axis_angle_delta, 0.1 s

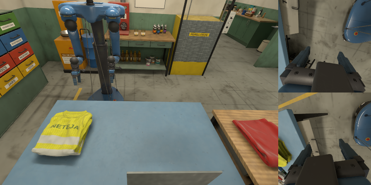R 444 -154 871, 34 1 -94, -94 0 -34, 94. L 379 196 866, 21 0 -98, -98 0 -21, 94. Base. Camera 1558 400 1690, -76 6 -65, 4 100 5

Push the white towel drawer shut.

done
